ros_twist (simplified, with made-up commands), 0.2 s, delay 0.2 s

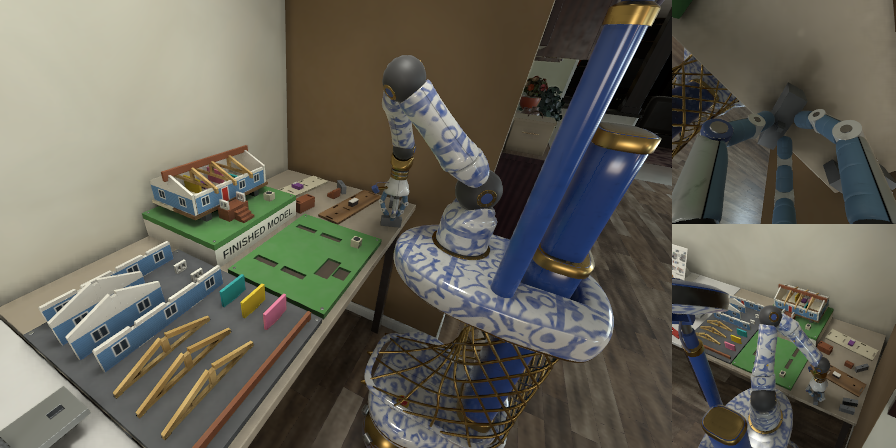R 314 -154 28, 0 0 -100, 38 -92 0, 26, tips 0 -20 146, 18 11 147, -18 12 147. Base. Camera 52 821 558, 39 -77 -51, -87 -48 7

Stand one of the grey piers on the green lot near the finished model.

twist: {linear: {x: 0.000, y: 0.000, z: 0.017}, angular: {x: 0.01, y: 0.00, z: 0.00}}
gripper: {position: 0.009}
thumb: {thumb_x: 0.000, thumb_y: 0.011, thumb_z: -0.004}
index: {index_x: -0.012, index_y: -0.010, index_z: -0.006}
middle: {middle_x: 0.014, middle_y: -0.010, middle_z: -0.009}
cmd_vel: {linear: {x: 0.000, y: 0.000}, angular: {z: 0.00}}
